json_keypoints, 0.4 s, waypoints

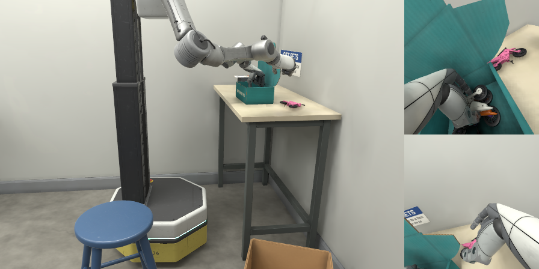R 618 -92 959, 11 81 -57, 99 -13 -1, 32, tips 13 17 134, 16 84 135, 7 47 80, -11 44 71. L 532 91 836, 0 0 -100, -94 -34 0, 23, tips 14 -23 134, 16 -76 135, 7 -48 68, -11 -46 60. Base. Camera 214 -1589 1129, 2 95 -30, 100 -2 0
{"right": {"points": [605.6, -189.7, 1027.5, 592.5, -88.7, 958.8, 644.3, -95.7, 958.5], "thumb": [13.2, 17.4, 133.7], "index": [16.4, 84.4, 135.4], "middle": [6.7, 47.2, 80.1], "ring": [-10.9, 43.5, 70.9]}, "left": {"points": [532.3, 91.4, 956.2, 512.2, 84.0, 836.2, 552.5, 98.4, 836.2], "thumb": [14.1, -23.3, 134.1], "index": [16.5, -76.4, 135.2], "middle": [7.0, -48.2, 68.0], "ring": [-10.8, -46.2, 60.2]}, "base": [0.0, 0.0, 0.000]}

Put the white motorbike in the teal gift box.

{"right": {"points": [605.8, -189.9, 1027.7, 592.7, -89.0, 958.9, 644.3, -96.0, 958.5], "thumb": [13.2, 17.9, 133.7], "index": [16.3, 84.3, 135.4], "middle": [6.7, 46.9, 79.8], "ring": [-10.9, 43.5, 71.0]}, "left": {"points": [532.0, 92.1, 959.6, 510.5, 83.8, 839.6, 553.9, 99.7, 839.6], "thumb": [13.5, -20.4, 134.0], "index": [16.6, -79.4, 135.0], "middle": [7.0, -48.0, 68.0], "ring": [-10.8, -46.3, 60.1]}, "base": [0.2, 0.8, 0.000]}
